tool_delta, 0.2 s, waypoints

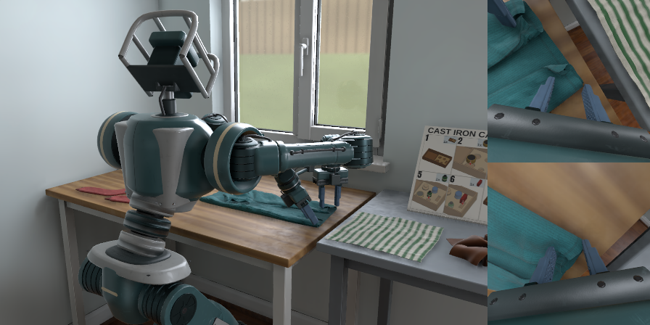R 291 504 1438, 0 100 0, 97 0 23, 44. L 207 502 1303, 52 85 10, 22 -1 -97, 47. Base. Camera 1291, 0 24 97, 100 1 0

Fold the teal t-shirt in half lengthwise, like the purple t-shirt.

R500500505500500499500 L497500504500500500500 B500500500
